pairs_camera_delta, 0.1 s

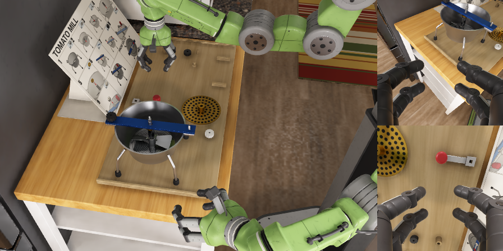R -99 -195 1304, 0 66 75, -100 -1 0, 37, tips 18 -27 146, 18 27 146, -18 26 146, -18 -26 147. L 11 178 878, -51 -11 85, 78 -47 41, 44, tips 18 30 146, 18 -30 146, -18 -30 146, -18 30 146. Base. Camera 1003, 0 -65 -76

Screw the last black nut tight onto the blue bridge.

R: position x=+21 y=-33 z=+48 rotation rx=+0.5 ry=-14.1 rz=-16.2 grip=-1 thumb thumb_x=+0 thumb_y=+0 thumb_z=+0 index index_x=+0 index_y=+0 index_z=+0 middle middle_x=+0 middle_y=+0 middle_z=+0 ring ring_x=+0 ring_y=+0 ring_z=+0 | L: position x=+0 y=+0 z=+0 rotation rx=-0.1 ry=+0.0 rz=-0.1 grip=+1 thumb thumb_x=+0 thumb_y=+1 thumb_z=+0 index index_x=+0 index_y=+0 index_z=+1 middle middle_x=+0 middle_y=+0 middle_z=+1 ring ring_x=+0 ring_y=+0 ring_z=+1 | base forward=+0 left=+0 turn_left=+0.0
